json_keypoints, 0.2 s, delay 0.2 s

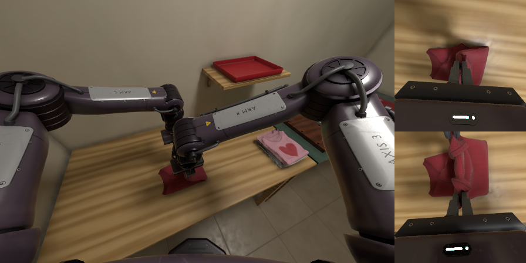R 411 46 135, 24 9 -97, 36 -93 0, 7. L 527 96 135, 0 0 -100, 37 -93 0, 4. Base. Head 0 45. Camera 138 1 642, 70 0 -71, 0 -100 0
{"right": {"points": [382.9, 34.9, 251.3, 406.6, 58.8, 135.3, 416.3, 33.9, 135.2]}, "left": {"points": [526.5, 96.0, 254.6, 531.0, 84.4, 134.6, 522.0, 107.2, 134.6]}, "base": [0.0, 0.0, 0.000], "head": [0.001, 0.787]}

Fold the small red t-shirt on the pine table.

{"right": {"points": [373.1, 57.2, 230.8, 399.5, 75.8, 114.5, 408.8, 52.0, 115.7]}, "left": {"points": [517.8, 116.8, 234.2, 523.2, 101.9, 114.8, 515.5, 121.5, 113.8]}, "base": [0.1, -0.2, 0.001]}
